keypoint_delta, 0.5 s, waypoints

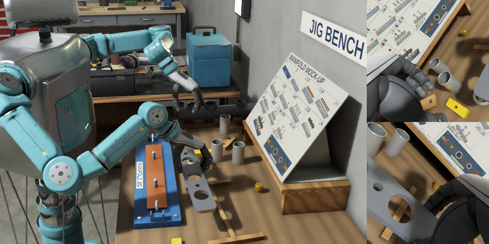R 20 619 994, 4 100 0, 99 -4 16, 51, tips 13 12 125, 20 77 125, 5 78 126. L 7 528 1230, 1 100 0, -97 1 25, 39, tips 15 -20 124, 21 -74 125, 4 -74 125. Base. Camera 713, 0 43 90, 100 1 0

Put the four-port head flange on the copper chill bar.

R415488559515499505485501497t506553479i500467490m500479493 L499500500496500502505500499t500501500i500500500m500500500 B500500500
